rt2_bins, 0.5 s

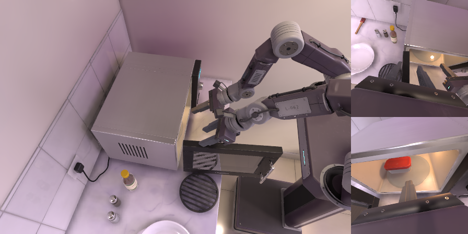R 586 -120 139, 77 14 -62, 18 -98 0, 0. L 517 92 286, 56 -4 -83, -7 -100 0, 49. Camera 510 507 1026, 15 -54 -83, -98 -21 -4

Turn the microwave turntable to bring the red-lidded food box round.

0 145 186 99 128 119 128 255 128 128 128 128 128 128 141
